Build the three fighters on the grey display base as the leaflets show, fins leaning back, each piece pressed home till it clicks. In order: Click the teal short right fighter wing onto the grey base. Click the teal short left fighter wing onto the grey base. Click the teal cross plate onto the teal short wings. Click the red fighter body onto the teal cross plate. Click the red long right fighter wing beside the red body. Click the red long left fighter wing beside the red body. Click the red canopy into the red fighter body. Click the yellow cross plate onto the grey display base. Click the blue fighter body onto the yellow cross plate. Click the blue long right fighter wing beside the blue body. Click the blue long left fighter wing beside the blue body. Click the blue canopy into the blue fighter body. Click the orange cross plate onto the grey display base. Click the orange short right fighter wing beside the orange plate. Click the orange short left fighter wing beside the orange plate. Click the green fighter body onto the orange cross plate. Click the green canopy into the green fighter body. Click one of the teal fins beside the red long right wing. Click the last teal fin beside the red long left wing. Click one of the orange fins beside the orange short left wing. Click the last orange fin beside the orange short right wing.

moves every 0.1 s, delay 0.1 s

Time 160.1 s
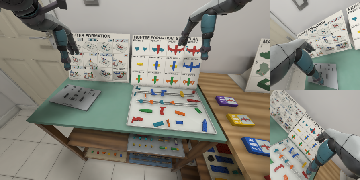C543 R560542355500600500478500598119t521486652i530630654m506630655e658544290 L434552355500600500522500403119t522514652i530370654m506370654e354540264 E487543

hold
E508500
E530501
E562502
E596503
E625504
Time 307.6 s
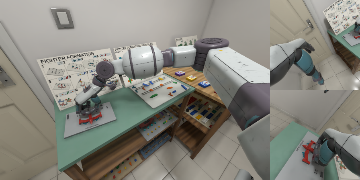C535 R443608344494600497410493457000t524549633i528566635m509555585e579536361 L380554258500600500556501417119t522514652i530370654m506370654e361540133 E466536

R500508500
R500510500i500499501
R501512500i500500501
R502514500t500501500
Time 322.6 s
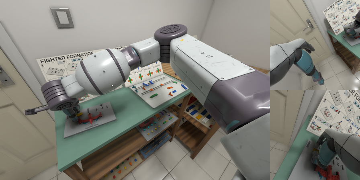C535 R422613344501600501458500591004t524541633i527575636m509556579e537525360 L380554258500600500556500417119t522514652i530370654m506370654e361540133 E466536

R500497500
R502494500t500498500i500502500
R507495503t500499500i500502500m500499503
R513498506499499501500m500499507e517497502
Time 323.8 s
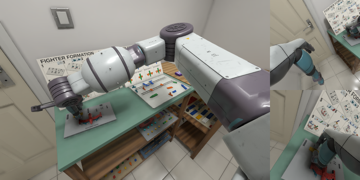C535 R426611345500600500457500590000t524544633i527573636m509555593e542524361 L380554258500600500556500417119t522514652i530370654m506370654e361540133 E466536

Rt500503500i501495500
Rt500503500i500495500
Rt500504500i500496500
Rt500504500
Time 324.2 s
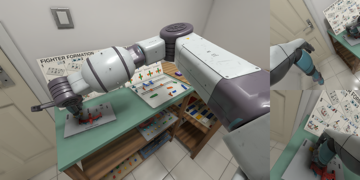C535 R426611345500600500457500590000t524547633i528567636m509555593e542524361 L380554258500600500556500417119t522514652i530370654m506370654e361540133 E466536

R500501500t500504500
Rt500501499i500497499m500500499
R500502500t501502498i501497498m500500496
R500503500m500499496
R500505500m500500496
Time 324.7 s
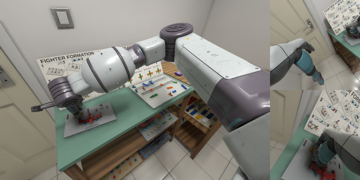C535 R426612345500600500457500590000t524549633i528565636m509555592e542525361 L380554258500600500556501417119t522514652i530370654m506370654e361540133 E466536

R500508500t500502499m500500496
R500510500t500503499i500497499
R500512499t500505498i500495498m500500497
Rt501506498i501494498m500500496
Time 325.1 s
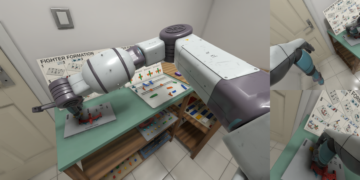C535 R426612346500600500457500590000t524549632i528565634m509555587e542526361 L380554258500600501556501417119t522514652i530370654m506370654e361540133 E466536

R501511499i501495499
Rm500500496
Rm500500496
hold
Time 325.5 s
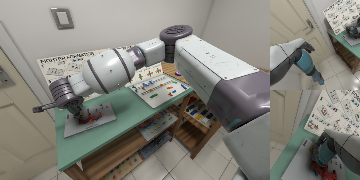C535 R426613346499600500457500590000t524549632i529564633m509555583e542526361 L380554258500600501556501417119t522514652i530370654m506370654e361540133 E466536

Rm500501498
Rm500501499
R500507499
R500502499
R500499499t501504499i500497500m500500502
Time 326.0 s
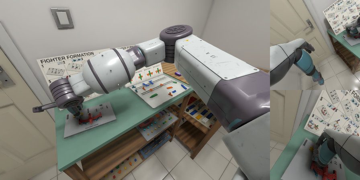C535 R426613346499600500457500590000t524549632i529564633m509556579e542526361 L380554258500600501556501417119t522514652i530370654m506370654e361540133 E466536

R500496499t500499500i499502501m500499507
R500490500t500496501i499507501m499499513e501492499
R501483500e502487498
R506476502500501500500t500497500i499505500e509485497
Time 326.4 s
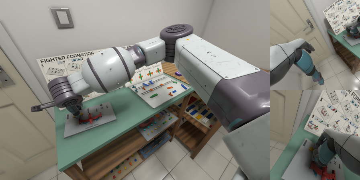C535 R426611345500600500457500590000t524548633i528567635m509554586e542525361 L380554258500600500556500417119t522514652i530370654m506370654e361540133 E466536

R514472506500503500500t500499500i500501500m500500503e517485499
R528474511500506500500t500497500i499503500e529488500
R540479516501508500500t500495500i499505500e539489500
R548488519500510500500e543494499
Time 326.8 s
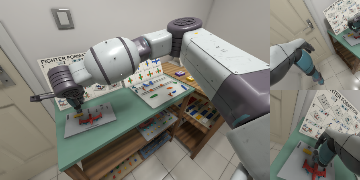C535 R432601348500600500461500592000t524545633i527572635m508554593e549519360 L380554258500600501556501417119t522514652i530370654m506370654e361540133 E466536

R551492521500512500500e546495498
R553498521500513499500i500501500e544501497
R553499520501514499500e543503496 Le500498500
R553501520501515499500e543504495
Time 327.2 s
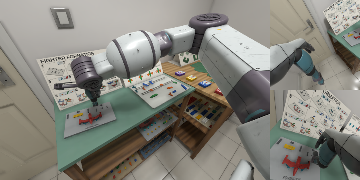C535 R453596356499600501476499597004t524541633i526576635m508554593e569517360 L380554258500600501556501417119t522514652i530370654m506370654e361540133 E466536

R553500521501516499500e540503493
R553501521500517499500e540506492
R552500521501518499500e538505491
R553500521501518499500e537505489
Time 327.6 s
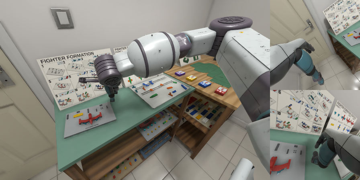C535 R475596364499600501499499600004t524540633i527576635m508554593e587519357 L380554258500600501556501417119t522514652i530370654m506370654e361540132 E466536

R553500521501518499500e537508489 Le499499500
R553500521501519499500e535508488
R553500521501519498500e534506487
R553501521501519498500e532508486 Le499500500
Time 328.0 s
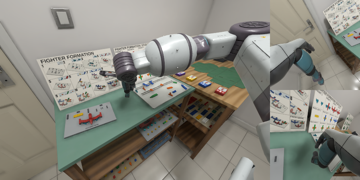C535 R497596373500600503525497597004t524540633i527576635m508554593e603523352 L380554258500600501556501417119t522514652i530370654m506370654e361540133 E466536

R552500521501519498500e532510486
R552499521501520499500e531508485
R553501521500520499500e528510485
R553500522501519499500e527511484
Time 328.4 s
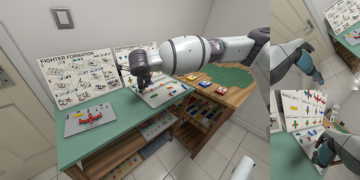C535 R519596381501600503550497587004t524540633i527576635m508554593e617526345 L380554258500600501556501417119t522514652i530370654m506370654e361540132 E466536

R552500521501519498500e525511485
R553501521501518498500e524510484
R552500521501518498500e524510484
R553500521501518499500e520508484
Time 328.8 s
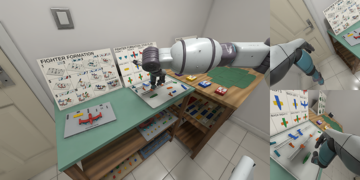C535 R541596390503600503571496570004t524540633i527576635m508554593e629531338 L380554258500600501556501417119t522514652i530370654m506370654e361540132 E466536

R553500521500517499500
R552499521500516498500
R552500521501515498500
R552500521501514499500
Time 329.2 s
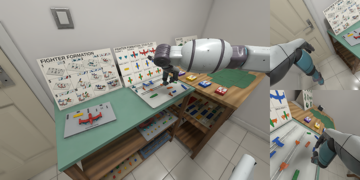C535 R563596399505600502586495551004t524540633i527576635m508554593e638535331 L380554258500600501556501417119t522514652i530370654m506370654e361540132 E466536

R553501521501513499500
R551504520501512499500
R548508519501510498500
R539514516500508498500
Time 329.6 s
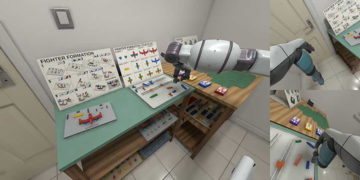C535 R585597407506600502594494533004t524540633i527576635m508554593e644539325 L380554258500600501556501417119t522514652i530370654m506370654e361540132 E466536

R528519512501506499500
R516520507
R507518503
R502511501
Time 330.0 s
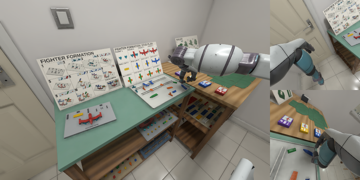C535 R598604412507600501597493525004t524540633i527576635m508554593e647541323 L380554258500600500556501417119t522514652i530370654m506370654e361540132 E466536

R500505500500500500500
hold
hold
hold
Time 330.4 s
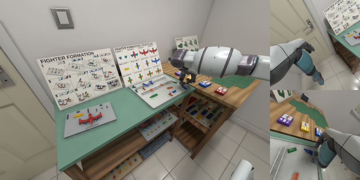C535 R598607413507600502597493524004t524540633i527576635m508554593e647542323 L380554258500600500556501417119t522514652i530370654m506370654e361540133 E466536

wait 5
R499504501
R499509502e498497503
R499513502e498497504
R499514502e498499503
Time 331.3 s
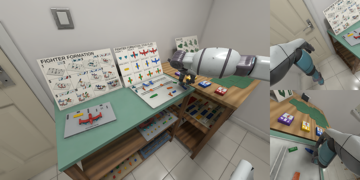C535 R598609413507600502597493525004t524540633i527576635m508554593e646542324 L380554258500600500556500417119t522514652i530370654m506370654e361540133 E466536

R500512501e499501502
R500508500e499500501
R500505500
R500504500
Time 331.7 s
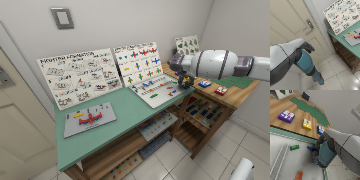C535 R598614413507600502597493525004t524540633i527576635m508554593e645541325 L380554258500600500556501417119t522514652i530370654m506370654e361540132 E466536

hold
hold
Rt500502500i500498500
Rt500505500i500495500
Rt500505500
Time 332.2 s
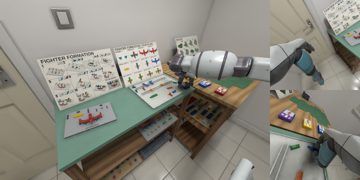C535 R598614414507600502597493525003t524541633i527575635m508554593e645541325 L380554258500600500556500417119t522514652i530370654m506370654e361540132 E466536

Rt500504500i501495500
Rt500500499i500498499m500500499
R501501500t501502498i501496498m500500497
Rt501503498i501496497m500499496
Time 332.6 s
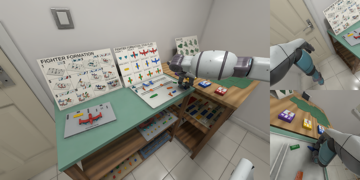C535 R598614414507600502597493525001t524543634i527573636m508554593e645541325 L380554258500600500556501417119t522514652i530370654m506370654e361540132 E466536

R500501500t501505498i501495498m500500496
Rm500500496
Rm500500496
Rm500500496
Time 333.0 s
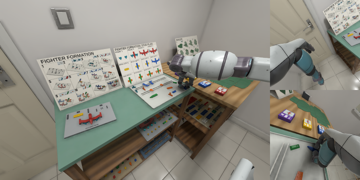C535 R598614414507600502597493525001t524542633i527573636m508554588e645541325 L380554258500600500556501417119t522514652i530370654m506370654e361540133 E466536

R500499500m500500496
R500493500
R498484499m500500496
R492474497500498500500
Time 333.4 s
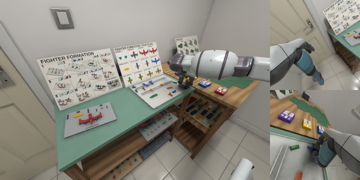C535 R598612413507600502597493525001t524542633i527573636m508554583e645541324 L380554258500600500556500417119t522514652i530370654m506370654e361540132 E466536

R483470494500494500500m500500497
R470472488500488500500m500501498
R459477484500483500500
R452484481499480500500
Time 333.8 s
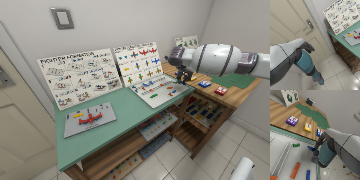C535 R588601410507600503593493536001t524542633i527573636m508555580e646540324 L380554258500600500556500417119t522514652i530370654m506370654e361540132 E466536

R449490480499478500500
R447495480499476501500e495493505 Le500501500
R447498480499473501500e495494504
R447499480499472501500e495495505
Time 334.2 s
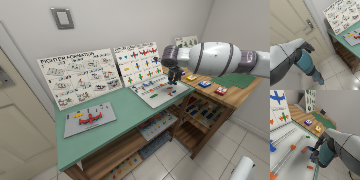C535 R567597402506600504576493564001t524542634i527573636m508555579e644539326 L380554258500600500556500417119t522514652i530370654m506370654e361540133 E466536

R447501479499471501500e495499506
R448501480499470502500e496500505
R450502481498469502500
R451500482498469502500
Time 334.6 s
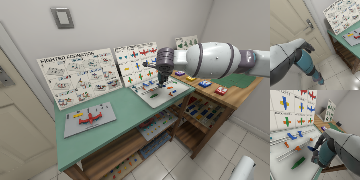C535 R545597394504600505543494590001t524542634i527573636m508555579e641537329 L380554258500600500556500417119t522514652i530370654m506370654e361540133 E466536

R452501482499469501500
R453500482499469501500
R454501482498469502500
R454500483498469502500e492493505
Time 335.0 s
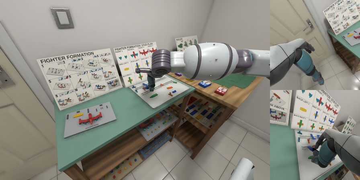C535 R525597386502600504500496600001t524542634i527573636m508555579e638536332 L380554258500600500556500417119t522514652i530370654m506370654e361540133 E466536

R454501483499469502500
R454500483499470501500
R454501483498470501500
R454500484498469501500
